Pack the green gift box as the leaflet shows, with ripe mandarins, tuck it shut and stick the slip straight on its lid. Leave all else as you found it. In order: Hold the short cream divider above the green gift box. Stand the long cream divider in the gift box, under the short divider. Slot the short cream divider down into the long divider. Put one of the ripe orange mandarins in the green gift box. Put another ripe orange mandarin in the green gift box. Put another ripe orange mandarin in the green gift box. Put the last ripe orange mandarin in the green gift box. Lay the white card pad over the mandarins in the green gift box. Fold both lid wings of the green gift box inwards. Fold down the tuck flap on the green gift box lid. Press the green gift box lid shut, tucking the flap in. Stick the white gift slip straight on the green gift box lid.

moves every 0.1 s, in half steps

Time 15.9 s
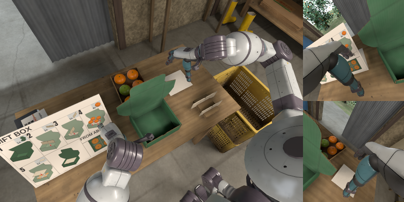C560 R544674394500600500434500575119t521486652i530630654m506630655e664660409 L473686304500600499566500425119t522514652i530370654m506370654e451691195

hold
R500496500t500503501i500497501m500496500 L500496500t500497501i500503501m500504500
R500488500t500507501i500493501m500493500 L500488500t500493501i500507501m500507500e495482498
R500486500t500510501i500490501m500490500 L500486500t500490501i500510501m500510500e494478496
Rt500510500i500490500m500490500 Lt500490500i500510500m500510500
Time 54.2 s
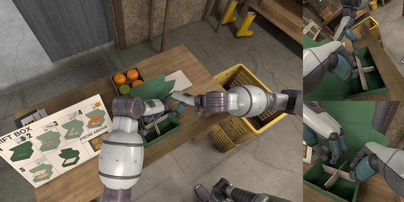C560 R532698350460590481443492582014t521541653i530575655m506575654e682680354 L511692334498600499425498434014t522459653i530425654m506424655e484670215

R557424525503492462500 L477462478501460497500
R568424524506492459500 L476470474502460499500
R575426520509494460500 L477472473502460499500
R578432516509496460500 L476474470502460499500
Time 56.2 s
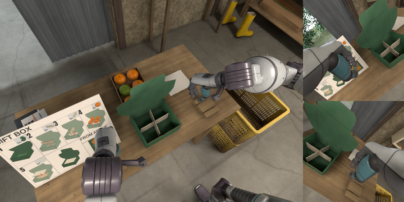C560 R562673356507599491441511580014t521541653i530575655m506575654e676657376 L473668293500600500534500406014t522459653i530425654m506425655e483653161

L500502500500500500500
hold
hold
Ri500501500
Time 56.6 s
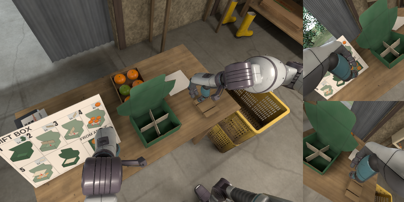C560 R562673356507599491441511580014t521541653i530575655m506575654e676657376 L473668293500600500535500406014t522459653i530425654m506425655e483653161

Rt500493502i500510502m501495496
Rt499476503i497528503m501482480
Rt500459501i495539501m502479459
Rt501457497i494538497m503485454
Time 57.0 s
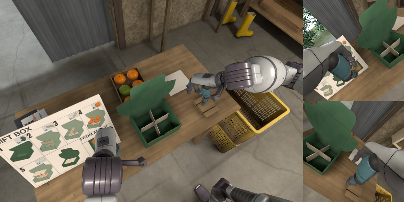C560 R561673356507599491441511580053t521508656i526610658m508554620e676657376 L473668293500600500535500406014t522459653i530425654m506425655e483653161

Rt501469496i495526495m501497466
Ri497513496m500500483
hold
Rm500501496
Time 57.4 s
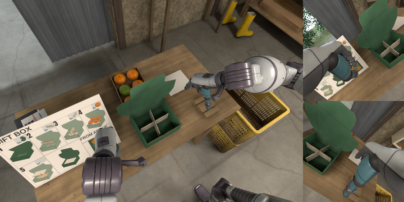C560 R561673356507599491441511580084t521486652i522627654m508553595e676657376 L473668293500600500535500406014t522459653i530425654m506425655e483653161

Rt500505501i499499500
R493500517500498500500t500509502i499496501
R483500538499498503500t500511501i500494500
R470500565499496503500t500511501i500493500
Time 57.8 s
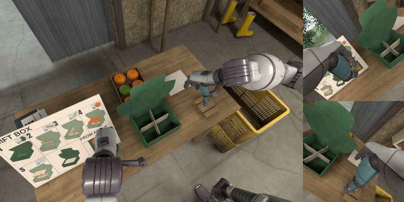C560 R559673360506599491440511579070t522497654i521619655m508554593e676656376 L473668293500600500535500406014t522459653i530425654m506425655e483653161

R460500584500492504500t500511500i500491499
R445500595500486504500t500510500i500491500
R435500596501484506500t500510500i500491500e479480515
R424502588503480505500t500501500i500498500
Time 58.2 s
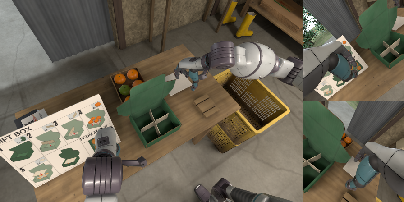C560 R548673379505599491433510573051t522509654i521607655m508554593e673653379 L473668293500600500535500406014t522459653i530425654m506425655e483653161

R418504580505478504500 L500500500
R409508569505476504500t500500499i500499500
R403510565505476506500t500503500i500496500
R399512558505474506500t500504500i500496500
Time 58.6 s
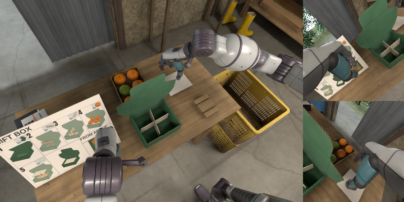C560 R530675393504600494422507562050t522509653i521606655m508554593e661652381 L473668293500600500535500406014t522459653i530425654m506425655e483653161

R397516553505474504500
R393518546505476504500t500499500i500501500e416490503
R391520542505476504500t499500500i500499500e412488500
R390522536506476504500t500504500i500496500m500500498e409490497
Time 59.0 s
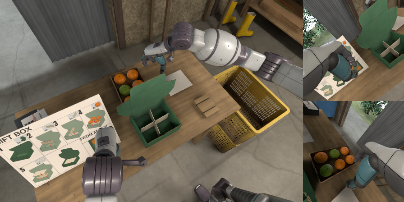C560 R509678402504600497412505547049t521510653i521605655m508554593e644650382 L473668293500600500535500406014t522459653i530425654m506425655e483652161

R390526531506476504500t500508500i501492500m500499496e405492490
R390528527506478504500t500501500i500501500m500500501e403490487
R390528527505478504500m500501502
R390536522505478504500t500496500m500501502
